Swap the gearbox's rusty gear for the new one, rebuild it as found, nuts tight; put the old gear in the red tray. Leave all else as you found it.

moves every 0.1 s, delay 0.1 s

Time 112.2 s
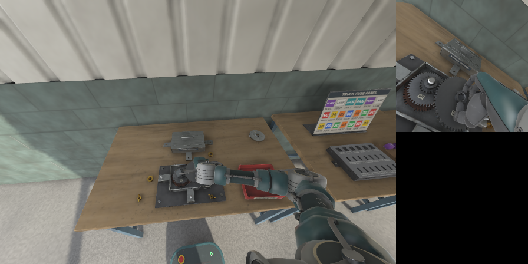C547 R497663332492600500492499600014t518527608i517567609m506545563r490542556l478541551e584606288 E492547

R514478509t503522487e515483503
R528490517e523479497
R539498524e527479491
R544503526e526480489
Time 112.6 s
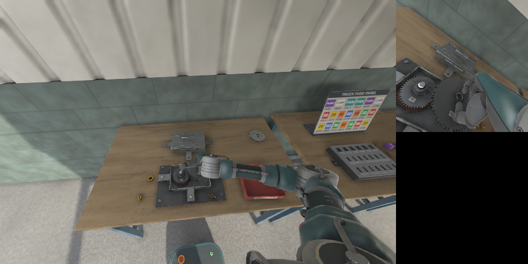C547 R505659337492600501492499600013t519526608i517565609m506545563r490543556l478541551e593599287 E492547

R543506525t501523486i505478485e523482489
R542510524t501527484i506474483e518485490
R541511525e515487491
R542520523t501514494i502487495e511490493
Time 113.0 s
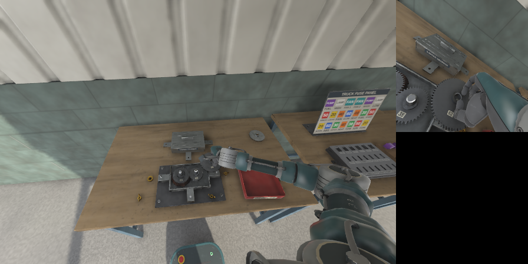C547 R523663349491600501492498600000t519539601i520552601m506545563r490543556l478541551e600592283 E492547

R542523523t501514494
R533518518t498494504i499502506m500499511r500498510l501498509
R516508509t498496503i499500504
Rt498499502m500500509
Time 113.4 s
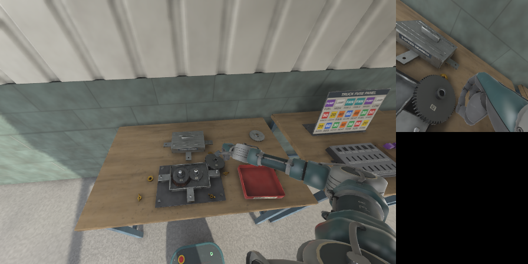C547 R539671358491600501492499600000t518538605i520551606m506543569r490541561l479540555e602590281 E492547

hold
R499499499t500505500
Rt500505500
Rt501507496i501493495r500500499l500500499
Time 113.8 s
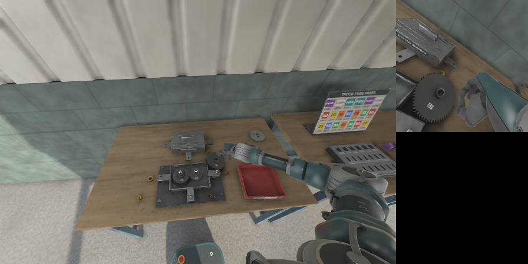C547 R539671359491600501492498600000t517539607i519552609m506544574r490541566l479539560e602590281 E492547

Rm500500497r500500497l500500497
Rt501501498i501497498l501500497
Rm500500497r500500497
R498499498500500501500t500500499i500500499l500500499
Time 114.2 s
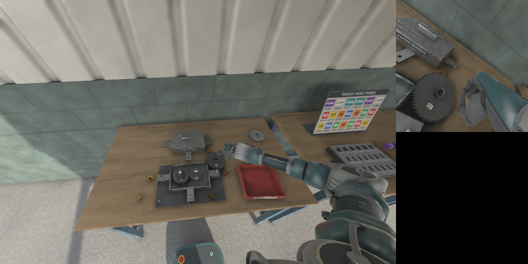C547 R539671359491600501492498600000t517540606i519551607m506544571r490540563l479539557e602590281 E492547

R494498498499500504500t499493501i499509501m500500501r500500501l500500501
R489498498497500508500t498483502i497520501m500500502r500500502l500500502
R483501497496500511500t499480501i497524501m500500502l500500502
R480505497496500513500t499484500i498517499m500500502r500500502l500500502
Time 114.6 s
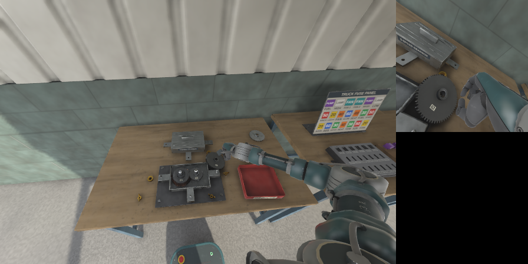C547 R536671358483599498492501600010t516529607i518564608m506544572r490540564l479539558e602591282 E492547

R479509496496500513500m500500502r500500502
R482511496496500512500
R486512496497500510500
R491509498498500507500
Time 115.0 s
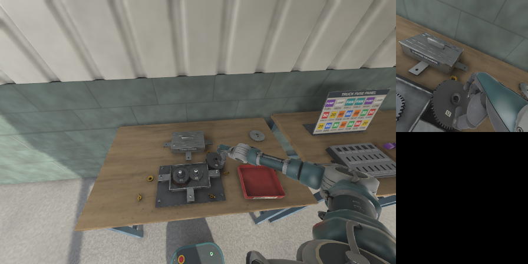C547 R527675357465594492492505600028t516517607i516577607m506544574r490540566l479539559e599594283 E492547

R495504499
hold
hold
hold
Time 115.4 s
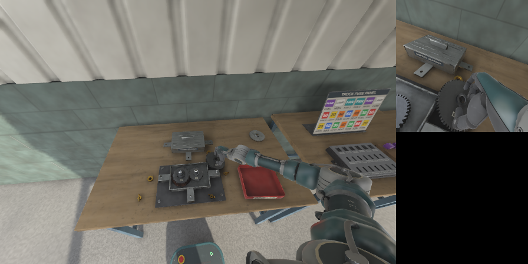C547 R525676357461592491491506599028t516517607i516577607m506544574r490540566l479539559e599594283 E492547

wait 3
R499508498t501505499i500496500
R499514498t501506499i500495500
R499513498
R500507498501500500500i500495500
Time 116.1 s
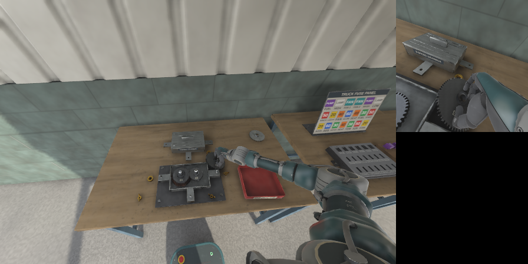C547 R525680357461592491491506599022t517522606i517573607m506544574r490540566l479539559e597597283 E492547

R499502498i500495500
hold
Rt500503500i500501500
hold
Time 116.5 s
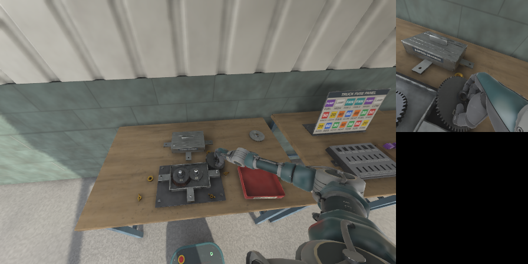C547 R525681357461592492491505599018t517523606i517569607m506544574r490540566l479539559e597597283 E492547

Rt501504500
hold
Rt501503501
hold
Rt500501501
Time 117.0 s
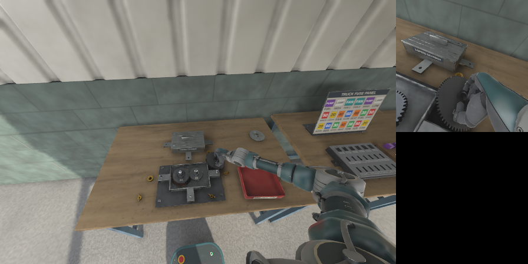C547 R525681357461592491491506599015t517527606i517572607m506544574r490540566l479539559e597597283 E492547

Rt500506497i501491497m500500499r500500499l500500499
Rt501515493i503482492m500500497r500500497l500500497
Rt502522489i504477488l501500497
Rm500500497r500500497
Rt502523489i501477488m500500497r500500497l501501498
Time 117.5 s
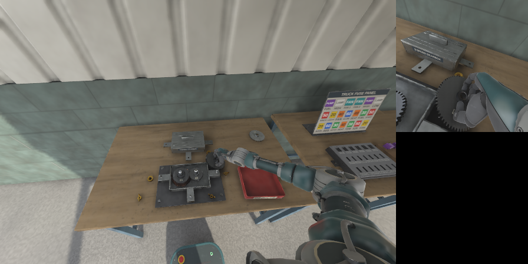C547 R525681357461592491491506599011t517529605i529565607m506544571r490540563l479539557e597597283 E492547

Rt504524488i492481489m500500497l500500498
Ri493481489m500500497r500500497l500500498
R502497500t503514494i500489496m500500497r500500497l500500498
R500495499i501489496m500500497l500501498
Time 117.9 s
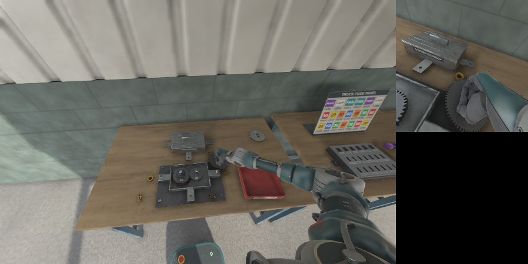C547 R526681356461592491491506599000t517542601i520555602m506544567r490540560l479540554e597597282 E492547

R499493499t500490505i498504506m500500507r500500507l500499506
R498495499t500494504i499500505
Rt500497503i499499504
Rt500501501i500496501
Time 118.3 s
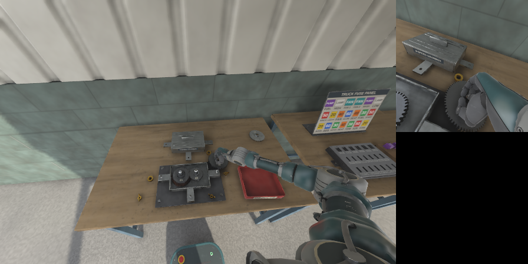C547 R525680357461592491491506599000t517538606i519555608m507543573r490540566l479539560e598596283 E492547

Rt500504500i501496499
Rt500504500
Rt500501499
Rt502509494i502490494m500500498r500500497l500500498
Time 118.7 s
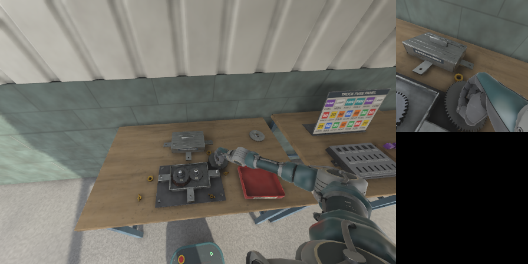C547 R525680357461592491491506599000t517540607i519553608m507544574r490540566l479539560e598596282 E492547

Rt501504497i501494497m500500497l501500497
Rt500501499i500498499m500500497r500500497
R500497499500500499500m500500498r500500498
R501491499500500498500t500494502i499508501m500499500r499500500
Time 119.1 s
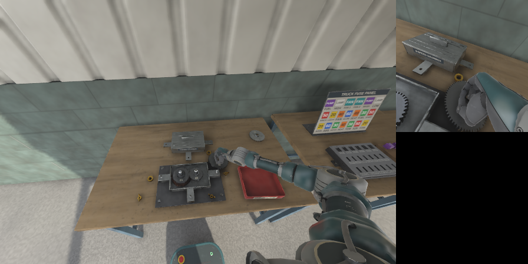C547 R525680357462592491491506599000t517540606i519551607m507544571r490540563l479539557e598596282 E492547

R503488500499500495500t498484502i497519501m500500502r500500502l500500501
R506493502498499491500t498481500i497523500l500500502
R507499503497499488500t499484500i498518499m500500502r500500502
R506503502498499489500t499490501m500500502r500500502
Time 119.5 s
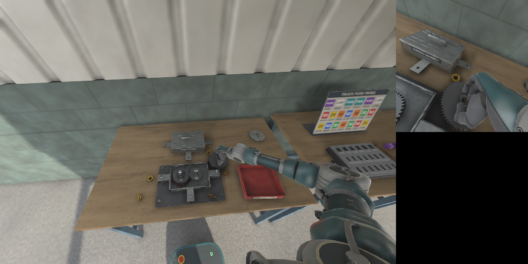C547 R528677358473596489491509599022t516522607i516574608m507544573r490540565l479539559e598594285 E492547

R504504501499499492500t500496500i500503500
Rl500500501
R500500499
R499499499500500500500
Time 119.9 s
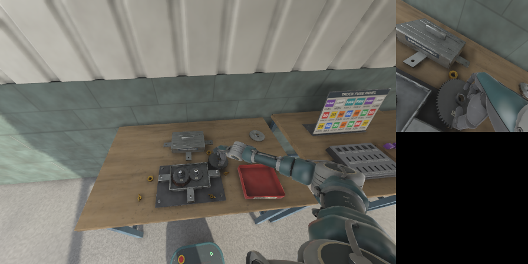C547 R530678358480597487491511599027t516518607i516577608m507544574r490540566l479539560e597594286 E492547

hold
R499499499
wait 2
R499508499i500499500
R499515499t501505500i500495500
R499513498500500499500
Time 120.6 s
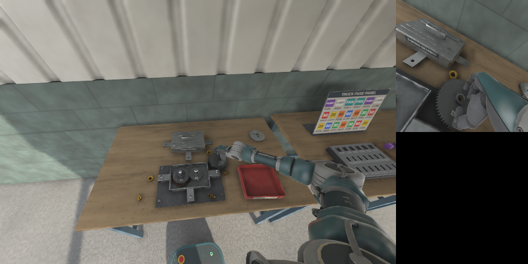C547 R530681358479597487491511599027t516518607i516576608m507544574r490540566l479539560e595596286 E492547

R499506499i501495500
R499502499i500495500
Ri500495500
Rt500498500i500499500
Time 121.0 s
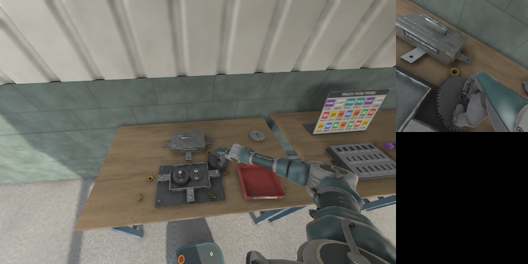C547 R530683358480597487491511599019t517523607i517569608m507544574r490540566l479539560e595596286 E492547

Rt500506498i501492497m500500499r500500498l500501499
Rt501515494i503484492m500500497r500500497l501500497
Rt502522491i504479488
Rm500500497r500500497l501500497
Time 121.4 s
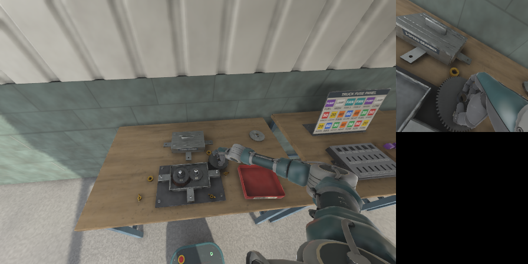C547 R530683358480597487492511599015t518526606i519567607m507544572r490540564l479539558e595596286 E492547

Rt502523490i503477487m500500497r500500497l501500497
Ri498477487m500500497r500500497
Rm500500497r500500497l500500498
Rt505523489i502476486m500500497r500500497l500500498
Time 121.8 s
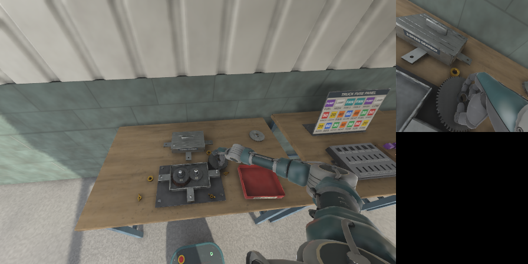C547 R530683358480597487491511599014t515526606i520567608m507544568r491540560l480539555e595597286 E492547

hold
Rm500500497r500501498l500501498
hold
hold
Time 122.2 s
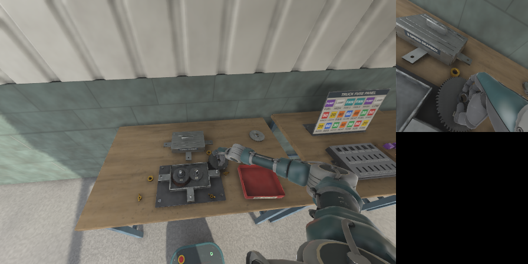C547 R530683358480597487491511599014t517526607i517567608m507544565r491540558l479540552e595596286 E492547

R500499499m500501498r499501499l500501499
R499497499
R499494499
R498491499r500501499l500501499
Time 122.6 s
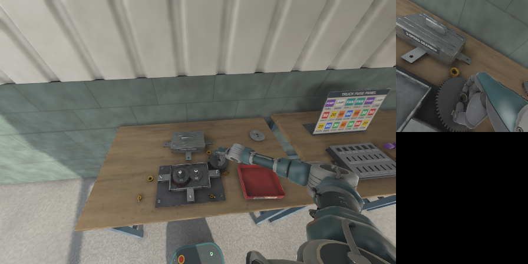C547 R530683358480597487491512599015t518526607i517567609m507545563r490541557l479541551e595596286 E492547

R498484499
R499477500
R500475500
R502475500i506476483r500501499
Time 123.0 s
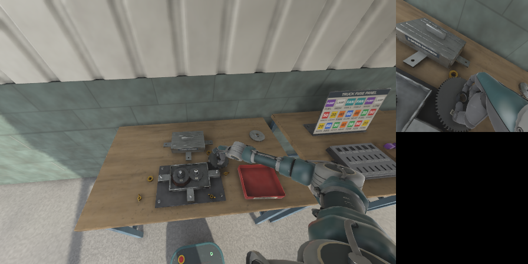C547 R530676358480597487491511599014t519526607i517567609m507545563r490542556l478542551e597593285 E492547

R511481503502500498500e507488500
R522490508505500496500e508491497
R531504509507500495500e507497494
R534512510508500494500e505501493
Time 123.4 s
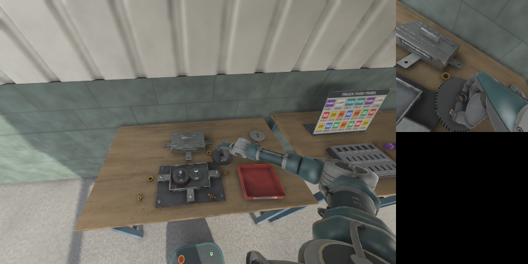C547 R539673361485599493492506600014t520526607i517566609m507545563r490543555l478542550e601590283 E492547

R530516508507500494500e501505495
R522517506505500496500e498508497
R511514502503500498500e496508500
R503510500e495507502
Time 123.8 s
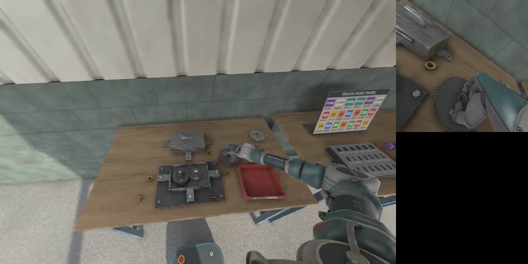C547 R549682364491600500492499600014t520526608i517566609m507545563r490543555l478542550e600593281 E492547

R499506499t499523487e496504502
R499503499e496504503
R499500499e498501502
Re499500502
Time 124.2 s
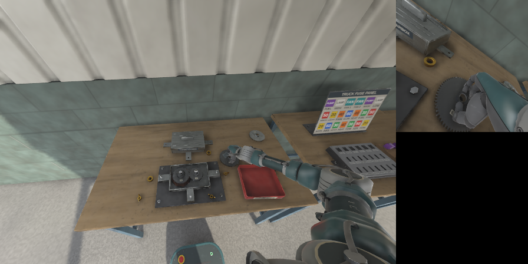C547 R549685365491600501492498600014t519526607i517566609m507545563r490543555l478542550e599595282 E492547

hold
R499496498
R499499498t499518492i504481488
Rt499506498i501493497
R499499498t500499500i500501500
